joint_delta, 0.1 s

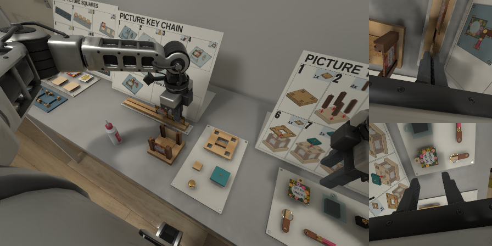R joints 72 50 -69 123 -96 102 -14, 360 -175 141, 0 1 -100, -100 8 0, 40. L joints 79 48 -92 101 -99 81 -40, 442 211 49, 0 0 -100, 100 -7 0, 3. Torso joints 379. Base. Head 25 50. Camera 110 33 461, 58 27 -77, 42 -91 0

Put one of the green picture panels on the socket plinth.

L500500500500500500500497 B500500500 E500500
